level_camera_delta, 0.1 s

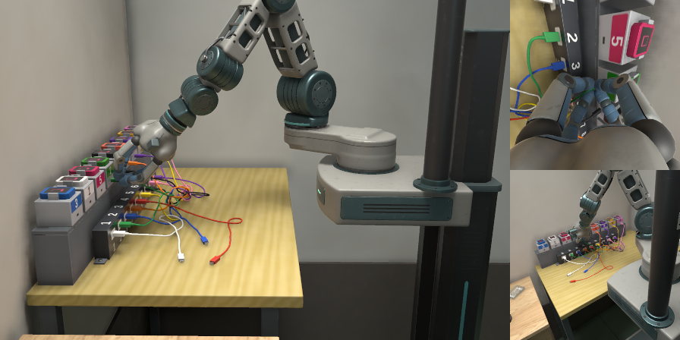R -306 348 1187, -70 71 1, -49 -50 72, 5, tips 0 -13 157, 10 0 156, 0 11 155, -15 0 157. Base. Camera 479, 0 27 96, 100 0 0

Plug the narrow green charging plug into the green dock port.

R498500500500500501495t500507497i493500497m500495497r510500495 B500500500
